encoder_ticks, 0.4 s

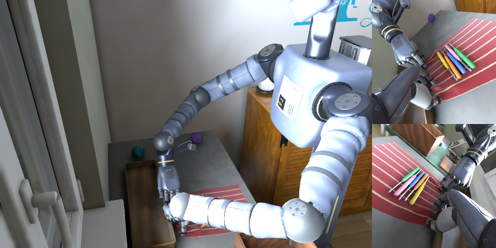R joints 55 24 -75 78 85 -55 -46, 514 -3 15, 0 0 -100, 2 100 0, 18, tips 15 23 125, 15 68 126, 6 43 74, -10 40 66, -21 39 59. L joints 61 39 -85 81 103 -52 -63, 513 121 15, 0 1 -100, 2 100 1, 18, tips 15 -23 125, 15 -70 125, 6 -44 74, -10 -40 66, -21 -39 60. Torso joints 650. Base. Camera 663 846 842, -19 -84 -50, -97 23 -1
2674,2316,1192,2938,3014,1422,1524,18,15,23,125,15,68,126,6,43,74,-10,40,66,-21,39,59,2745,2492,1081,2975,3219,1457,1335,18,15,-23,125,15,-70,125,6,-44,74,-10,-40,66,-21,-39,60,650,0,0,2048

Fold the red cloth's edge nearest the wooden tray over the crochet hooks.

2674,2304,1189,2925,3010,1421,1526,7,15,31,125,16,59,126,6,43,74,-10,40,66,-22,39,60,2744,2483,1078,2971,3215,1458,1340,9,15,-31,124,15,-64,125,6,-44,75,-10,-40,66,-21,-39,60,650,0,0,2048
